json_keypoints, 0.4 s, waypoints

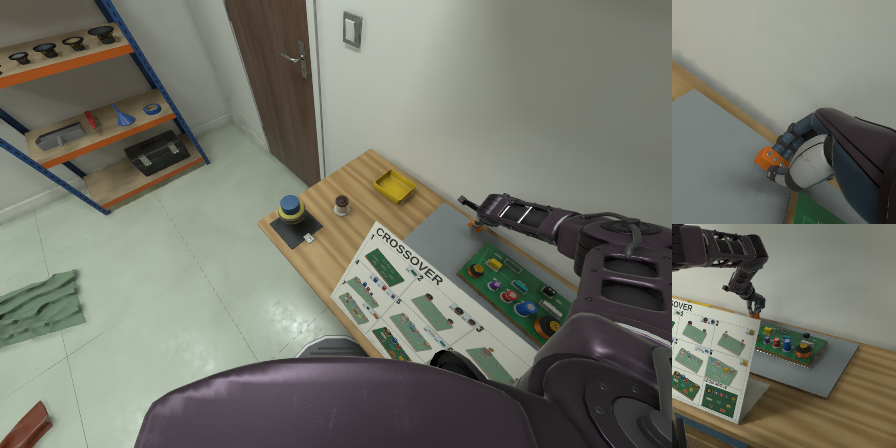R 520 -472 62, 0 0 -100, 59 -81 0, 12, tips 13 26 104, 20 50 105, 6 50 105, -8 34 51, -17 33 46. Base. Camera 122 -3 693, 54 0 -84, 0 -100 0
{"arm": {"points": [520.2, -471.6, 182.1, 510.8, -459.1, 62.0, 529.4, -484.8, 62.1], "thumb": [12.9, 25.6, 104.3], "index": [20.3, 49.7, 105.2], "middle": [5.6, 50.0, 105.2], "ring": [-8.3, 33.5, 50.9], "little": [-17.4, 33.1, 46.1]}, "base": [0.0, 0.0, 0.000]}

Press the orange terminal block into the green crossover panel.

{"arm": {"points": [435.9, -520.1, 205.2, 429.8, -512.5, 85.2, 442.0, -528.4, 85.3], "thumb": [13.7, 37.4, 100.6], "index": [19.1, 43.6, 103.2], "middle": [5.1, 44.9, 103.0], "ring": [-8.3, 33.5, 48.9], "little": [-17.4, 33.1, 44.1]}}
